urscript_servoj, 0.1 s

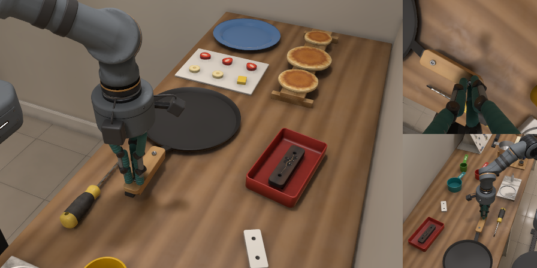R joints 74 -118 44 80 -18 65 131, 420 156 62, 1 1 -100, 97 -25 0, 10. Torso joints 779. Camera 758 -301 647, -30 70 -65, 91 40 1
servoj([1.2886, -2.0573, 0.7674, 1.3954, -0.3055, 1.1341, 2.2852])
rq_move(236)
set_torso([0.779])

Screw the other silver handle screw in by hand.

servoj([1.3257, -2.0913, 0.7850, 1.3553, -0.3207, 1.1625, 2.7445])
rq_move(242)
